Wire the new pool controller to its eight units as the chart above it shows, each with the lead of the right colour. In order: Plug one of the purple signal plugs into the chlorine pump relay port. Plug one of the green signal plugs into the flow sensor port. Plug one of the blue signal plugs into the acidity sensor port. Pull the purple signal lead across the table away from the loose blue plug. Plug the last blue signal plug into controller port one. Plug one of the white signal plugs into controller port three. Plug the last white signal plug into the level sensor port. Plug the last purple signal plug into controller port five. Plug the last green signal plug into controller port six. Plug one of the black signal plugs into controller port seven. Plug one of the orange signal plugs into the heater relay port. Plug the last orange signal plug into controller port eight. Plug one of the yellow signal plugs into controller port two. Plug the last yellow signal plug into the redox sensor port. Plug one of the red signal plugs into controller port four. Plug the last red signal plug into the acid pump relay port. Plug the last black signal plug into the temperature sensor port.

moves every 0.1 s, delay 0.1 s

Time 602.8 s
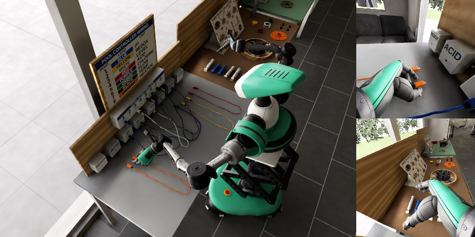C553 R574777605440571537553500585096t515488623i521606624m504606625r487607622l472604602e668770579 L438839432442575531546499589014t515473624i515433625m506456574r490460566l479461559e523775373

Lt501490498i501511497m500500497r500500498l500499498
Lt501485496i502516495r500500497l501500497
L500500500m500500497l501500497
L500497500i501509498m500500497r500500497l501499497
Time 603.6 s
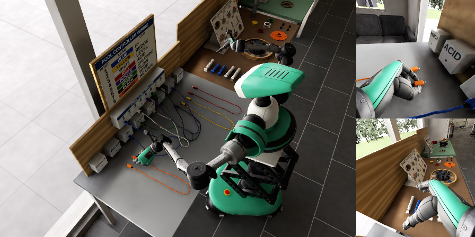C553 R573777605440571537553500585096t515488623i521606624m504606625r487607622l472604602e668770579 L438839432442576531546499589003t516466623i516441624m507456569r490460561l479460555e523775373

L500499500m500500497r500499498l500499498
Lt500495499i500504499m500499498
Lt501495499i501505499l500499499
Lr499499499
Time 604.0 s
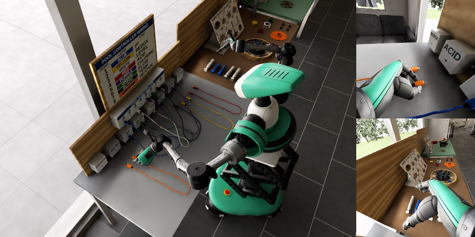C553 R573778605440571537553500585096t515488623i521606624m504606625r487607622l472604602e668770579 L438838432442576531546499589003t515467624i516441625m507456565r490460558l479460553e523775373

Lt501495499
Lt500494499r500498499
Li500506498
hold
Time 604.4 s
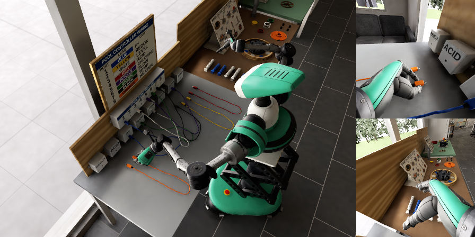C553 R573778605440571537553500585096t515488623i521606624m504606625r487607622l472604602e668770579 L438838432442576531546499589003t516466624i516441625m507455565r490459558l479459552e523775373

hold
L501490500
L501481500
L500476500
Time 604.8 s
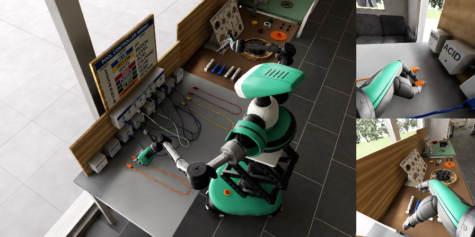C553 R573778605440571537553500585096t515488623i521606624m504606625r487607622l472604602e668770579 L438838432442576531546499589003t515466624i516441625m507455565r490458557l479459552e523775373

L500476500
L500480501
L500487500t501494498
L499493500
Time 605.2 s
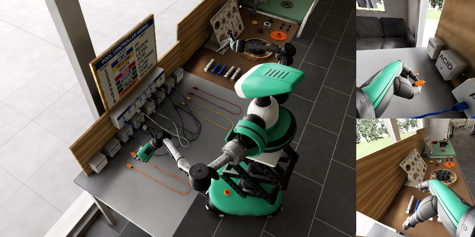C553 R573777605440571537553500585096t515488623i521606624m504606625r487607622l472604602e668770579 L439828432442575531546499589003t515466624i516441625m507455565r490458557l479459552e525774371

hold
hold
hold
L503490498
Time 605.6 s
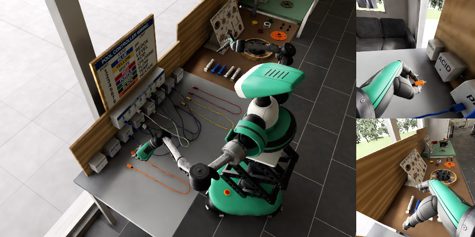C553 R573778605440571537553500585096t515488623i521606624m504606625r487607622l472604602e668770579 L438826432442576531546499589003t516466624i516441625m507455565r490458557l479459552e525773371

L505479497
L508465496
L510455494
L511449494500501500500t501493498i501507498
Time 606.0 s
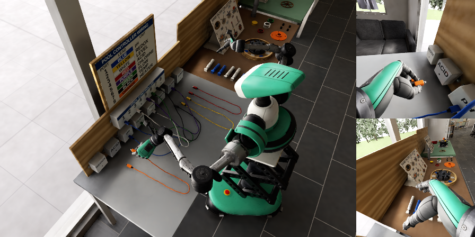C553 R573778605440571537553500585096t515488623i521606624m504606625r487607622l472604602e668770579 L441815430442575531546499589003t516466624i516441625m507455565r490458557l479459552e527773368

L512448495t501491498i501509498m500500499l500499500
L516450503t502490497i502510497r499499499l500499499
L521455513t502488497i502512496
L526468526t502487496i502513495m500500499e492484512
